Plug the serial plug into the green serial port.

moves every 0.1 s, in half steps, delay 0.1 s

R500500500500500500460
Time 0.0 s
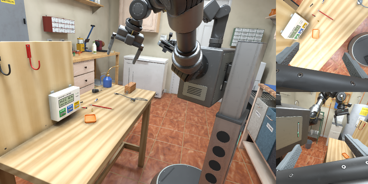C519 R549515532483507402410458513110e616549612 L482526435467591527594530514110e523471356

R494506501500500498460
R485514501503502497460
R471530502508504493500
R452548504510508490466
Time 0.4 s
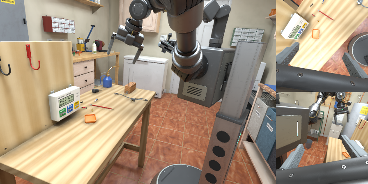C519 R548517532482508402410459513087e615549611 L482526435467591527594530514110e523471356

R436566504515510487500
R423580504518512483500
R419590505520512482500
R418596502523514480500
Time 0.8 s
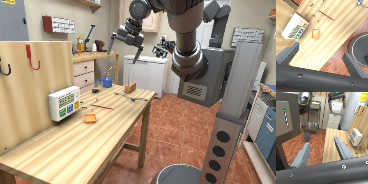C519 R535531533477520405407466515060e610546611 L482526435467591527594530515110e523471356

R420600501523516478500
R424602500526516477500
R429602497526516477500
R431604495526516477500
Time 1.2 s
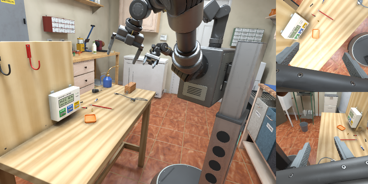C519 R520550533473538411405477519060e600542607 L482526435467591527594530514110e523471356

R436608492526518477500
R441608489528518475500
R450610485528518475500
R457608482528518475500
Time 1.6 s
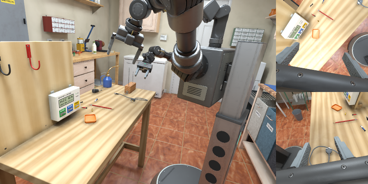C519 R507571532472557423404489527060e589541601 L482526435467591527594530514110e523471356

R465602482526518477500
R473588482525516479500
R485568486520512484500
R492546490513508488500
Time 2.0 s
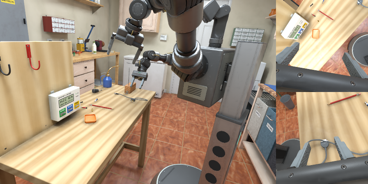C519 R501591528474573437407498536060e578542593 L482526435467591527594530514110e523471356

R497524495508506493500
R498510498
hold
R500500500
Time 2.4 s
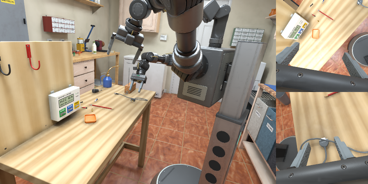C519 R500595527475577441408500539060e575542589 L482526435467591527594530514110e523471356

hold
R500502500500500500485
R502510502
R503522505
R504538509500500502500
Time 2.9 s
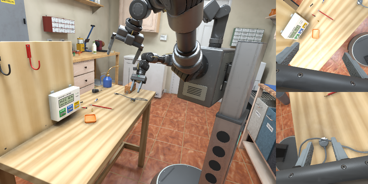C519 R500596527475577441408500539045e575543589 L482526435467591527594530514110e523471356

R506552510
R505552507
R503544505
R500532500
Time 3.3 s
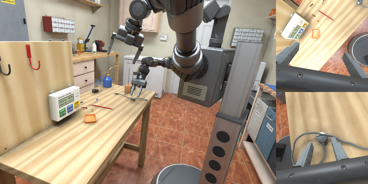C519 R501606529475577441408500539045e577548589 L482526435467591527594530514110e523471356

R500524498
R497516493
R496512491
R493506486
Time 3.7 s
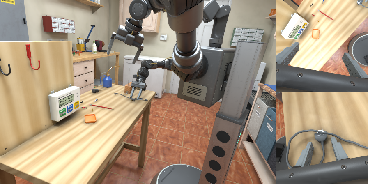C519 R501610528475577441408500539045e577551589 L482526435467591527594530514110e523471356

R494502482
R492500480
R494500482
R495500487
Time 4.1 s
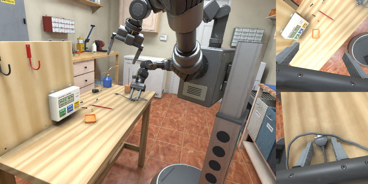C519 R499611525475577441408500539045e575552587 L482526435467591527594530514110e523471356

R496500491
hold
hold
hold
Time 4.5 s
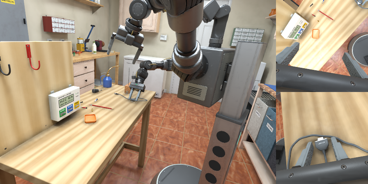C519 R499611523475577441408500539045e574552585 L482526435467591527594530514110e523471356

R500500500500500500460
R500500500500500500460
R500500500500500500460
R500498500500500500464
hold
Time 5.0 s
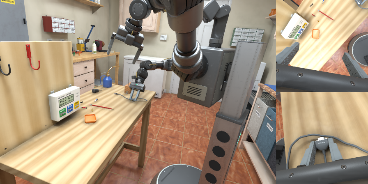C519 R498611523475577441408500539031e574552585 L482526435467591527594530514110e523471356

hold
R502500502
R505496507500502500500
R507490516500504500500
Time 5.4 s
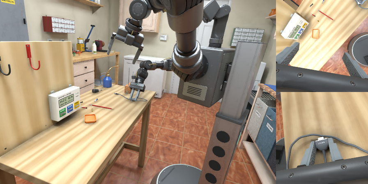C519 R499611523475577441408500539031e574552585 L482526435467591527594530514110e523471356

R511478523498510500500
R514470528498516500500
R513464523500526500500
R511462515500532500500e533510526
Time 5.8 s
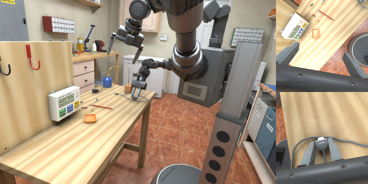C519 R501606528470576443412500547031e578551589 L482526435467591527594530514110e523471356

R509458506500538500500
R510460500500538500500
R511458494500538500500
R515458489500538500500
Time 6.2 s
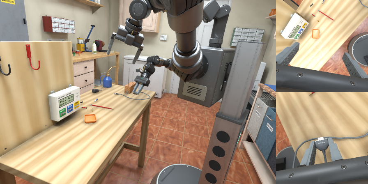C519 R503599529457577452426500567031e584552594 L482526435467591527594530514110e523471356

R516454481500538500500
R520456474500538500500
R524456466498538500500
R527456459500538500500e460438485
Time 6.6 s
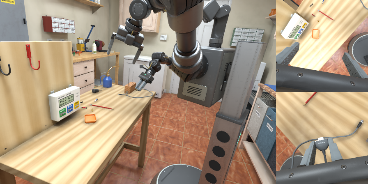C519 R506590525446576465446500584031e583549595 L482526435467591527594530514110e523471356

R533460452500538498500e445404472
R535464450500534498500e441378460
R529472459500528498500e448388456
R520484474500518498500e465414464 Le498500500
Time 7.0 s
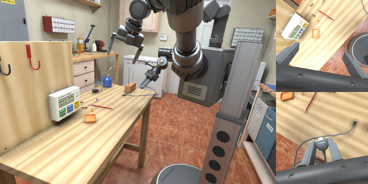C519 R513582516439576479468500595031e574533590 L482526435467591527594530515110e523471356

R511494488498510500500e480450477
R505500497e495482493
Re500496500
hold
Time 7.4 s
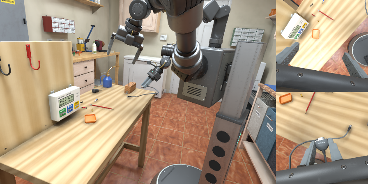C519 R514581514438576483474500597031e569521585 L482526435467591527594530514110e523471356

hold
hold
R500500500 B500500503
B501500509
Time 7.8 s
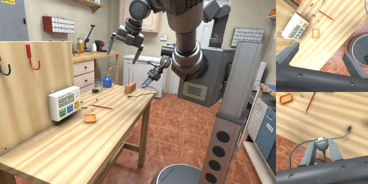C519 R514581514438576483474500597031e570522585 L482526435467591527594530515110e523471356

B502500518
B503500528
R498500498 L500500498 B504500538
L501500496 B505500546
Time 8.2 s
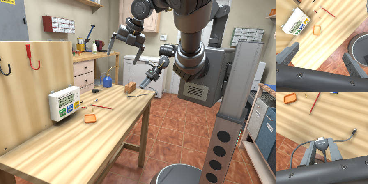C519 R511581509439576479468501595031e563522583 L483526428466591525593530520110e527471352

B505500553
B506500560
B507500567
R500500498 B507501572
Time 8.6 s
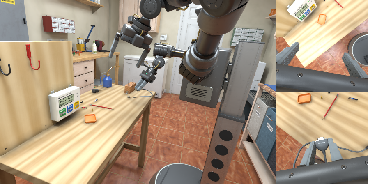C519 R503581493443576470454501589031e544522576 L489526409462591519589530535110e543471342

L500500498 B508501578
B508501581
R500498498502498500500 B508501582
B508501584
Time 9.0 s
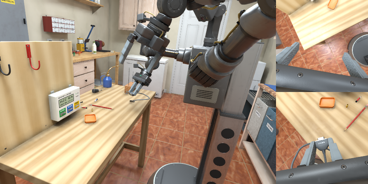C519 R496581469451576457435501576031e518522560 L501526384459591510579530554110e569471332

B509501585
B509501585
B509501583
B508501580
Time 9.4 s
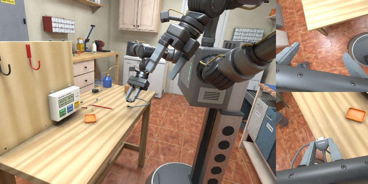C519 R494581443463577447418500557031e494522536 L521526362458591500563530572110e599471328

B507501576
B507501571
B507501565
R500500502 B506501558
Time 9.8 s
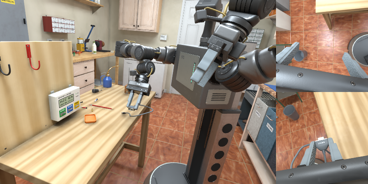C519 R499581420476577440407500538031e478522510 L542526347458590491546530584110e627471330

L498500502 B505500551
B504500543
B503500535
R500500502 B503500527
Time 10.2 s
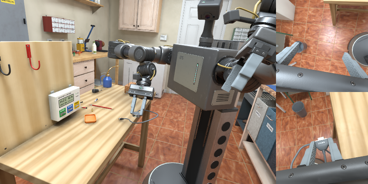C519 R504581406484577438403500524031e470522491 L557526339460591485534530589110e645471336

L498500502 B502500517
R497500503
hold
L500498502
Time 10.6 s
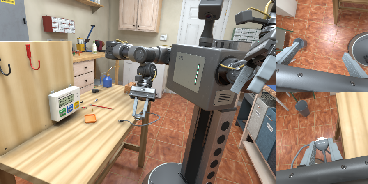C519 R506581402487577437402500520031e468522483 L562526338461591483530530591110e651471338

R500498500500502500500 L500498502
R500500500
hold
hold
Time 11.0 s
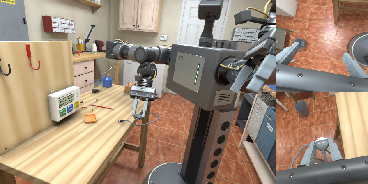C519 R506581402486577437402500521031e468521483 L562526338461591483530530591110e651471338

hold
R496500501500504500500
R491500502500508500500e506474493
R483500502500516500500e508456492
R474498505500524500500e513440487
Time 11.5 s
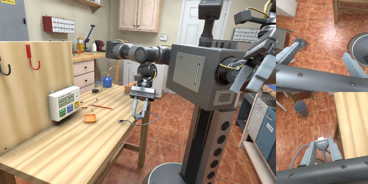C519 R505581403485577438403500523031e468520483 L561526338461591483530530591110e651471338

R463498508500532500500e521432478
R457500511500538502500e527432471
R450502512500540502500e529436471
R444502512500540500500e530440476
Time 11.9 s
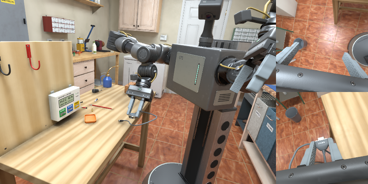C519 R499581404473576441409500542031e472508479 L562526338461591483530530591110e651471338

R438502513500540500500e529444480
R435502516502540500500e525460481
R435504516502540500500e525464479
R433506516500540500500e523470480
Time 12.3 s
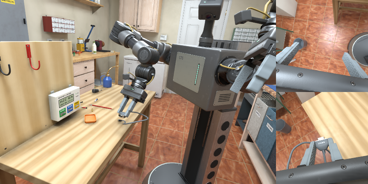C519 R487582406458576451424500565031e477498475 L562526338461591483530530591110e651471338

R429506517500540502500
R429508517500540502500
R426508519500540500500e514492485
R426510521500540500500e516490483
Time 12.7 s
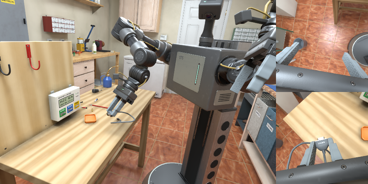C519 R473583409446576464444499583031e480495472 L562526338461591483530530591110e651471338

R426508519500540500500e512498484
R428510521502540500500
R428512521502540500500
R428516521500540502500
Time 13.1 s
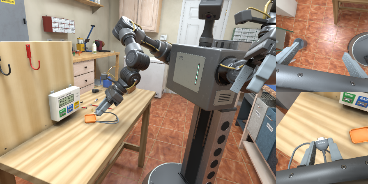C519 R459585413438576481469499595031e482494470 L562526338461591483530530591110e651471338

R430516521500540502500
R432518522500540502500
R434518522500540500500
R436520523500540500500
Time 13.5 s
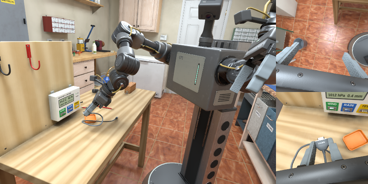C519 R445588417435576498496499600031e481501467 L561526338461591483530530591110e651471338

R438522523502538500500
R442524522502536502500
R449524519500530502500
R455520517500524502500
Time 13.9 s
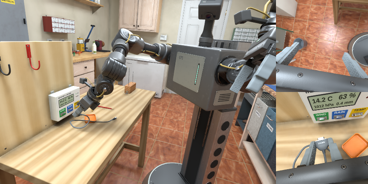C519 R432593422437576516522498597031e482510462 L561526338461591483530530591110e651471338

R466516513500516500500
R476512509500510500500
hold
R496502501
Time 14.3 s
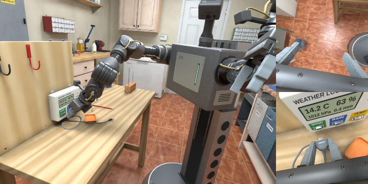C519 R425596424440576524535498594031e484517458 L561526338461591483530530591110e651471338

hold
hold
hold
R496500501503500507500
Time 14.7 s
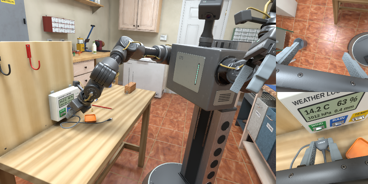C519 R425597424439576524535498594031e484517458 L562526338461591483530530591110e651471338

R491500504503500513500
R487500505508500520500
R484500507509500524500
R485500505506500518500
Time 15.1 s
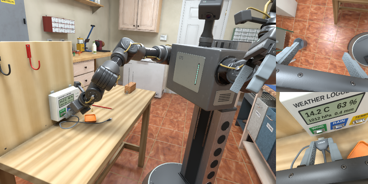C519 R423597425433569527535498594031e485519457 L562526338461591483530530591110e651471338

R484498507504500511500
R487498505
R489502504
R491500504
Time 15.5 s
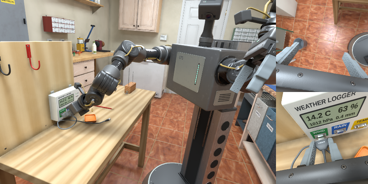C519 R420596426428563528535499594031e486522455 L561526338461591483530530591110e651471338

R491500504
R489500504
R485500505500500502500
R480502506
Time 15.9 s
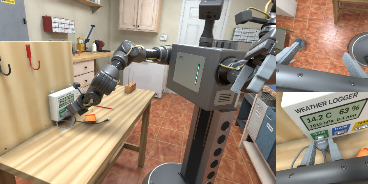C519 R419597426428564528535498594031e486522455 L562526338461590483530530591110e651471338

R478502507e492510507
R476502507501500504500e492516510
R476502509e490514510 Le500500500
hold
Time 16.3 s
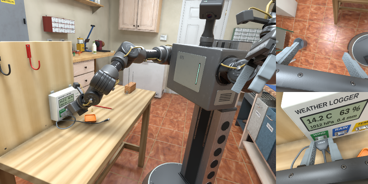C519 R418597426428563529536498593031e485524455 L562525338461590483530530591110e651471338

hold
hold
hold
hold
R487502505
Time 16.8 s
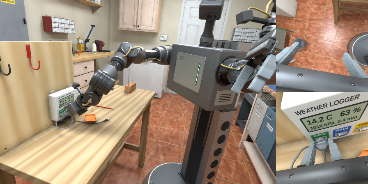C519 R418597427428563528535498594031e485524456 L562525338461590483530530591110e651471338

R493500503500500502500
R498500502
R502500498
hold
hold
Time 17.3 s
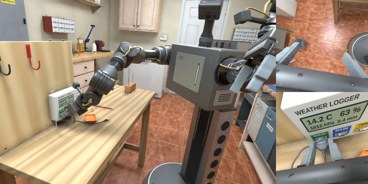C519 R418597427427563528535499594031e485524456 L561526338461591483530530591110e650471338

R502500500
hold
hold
hold
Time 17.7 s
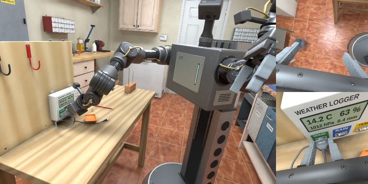C519 R418597427427562528535499594031e485524456 L561526338461591483530530591110e650471338

hold
R504500499
hold
hold
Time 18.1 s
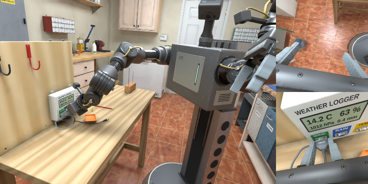C519 R418597427427562528535499594031e485524456 L561526338461591483530530591110e651471338

R504500499498500498500
hold
hold
hold
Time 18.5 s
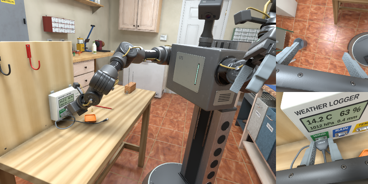C519 R418597427427563528535499594031e485524456 L561526338461591483530530591110e651471338

hold
hold
hold
hold
